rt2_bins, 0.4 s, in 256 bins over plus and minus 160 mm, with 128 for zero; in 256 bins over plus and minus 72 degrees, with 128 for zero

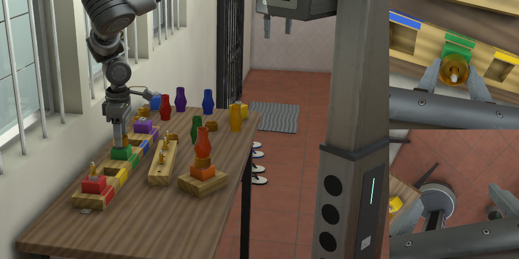R 515 -367 1057, 0 0 -100, 0 -100 0, 110. L 365 477 889, 0 0 -100, -68 73 0, 43. Base. Camera -908 1288 1511, 70 -61 -37, -65 -76 -1

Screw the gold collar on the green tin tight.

0 128 128 128 128 128 128 0 128 128 128 128 128 131 178 128 128 128
